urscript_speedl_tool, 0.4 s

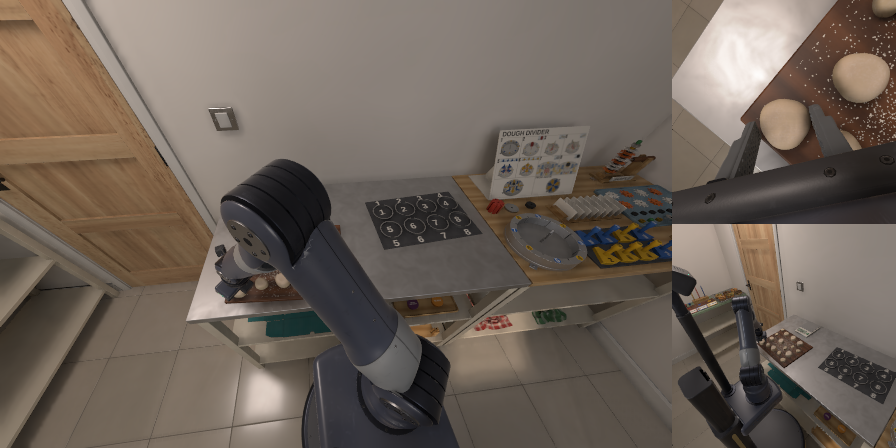R -309 661 325, -33 92 20, 51 -1 86, 54. Base. Head -10 48. Camera 706, 0 74 67, 100 0 0

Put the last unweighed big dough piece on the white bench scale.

speedl(in_tool([-0.010, -0.002, 0.022, 0.00, 0.00, 0.00]), a=5)
rq_move(140)
set_base([0.000, 0.000, 0.000])
set_head([0.00, 0.00])
